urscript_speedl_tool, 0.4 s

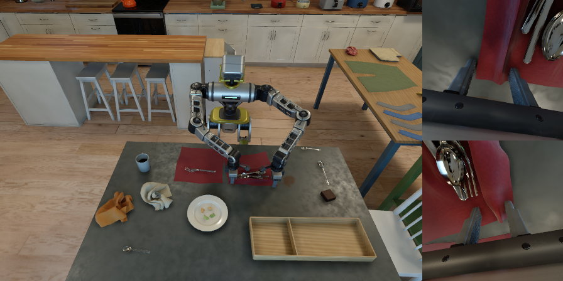R 117 1195 949, 0 100 5, -6 5 -100, 38. L 364 1197 928, 0 100 0, 6 0 100, 53. Base. Camera 1210, -1 68 73, 100 1 0

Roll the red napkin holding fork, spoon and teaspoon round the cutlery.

speedl(in_tool([0.002, 0.002, 0.000, 0.00, 0.00, 0.00]), a=5) # right
rq_move(181) # right
speedl(in_tool([0.001, -0.005, 0.000, -0.01, 0.00, 0.00]), a=5) # left
rq_move(145) # left
set_base([0.000, 0.000, 0.000])
